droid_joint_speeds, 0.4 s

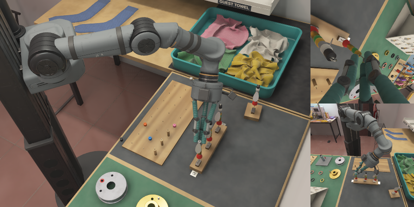R joints 87 -78 82 43 -63 92 134, 459 -386 953, -35 -52 -78, 49 -81 32, 15. Torso joints 904. Base. Camera 185 -996 1908, 14 64 -75, 95 -31 -9

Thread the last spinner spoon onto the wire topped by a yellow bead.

[0.52, -0.11, -0.18, -0.07, 0.88, -0.41, -0.28, 0.93, 0.000, 0.000, 0.000, 0.000]
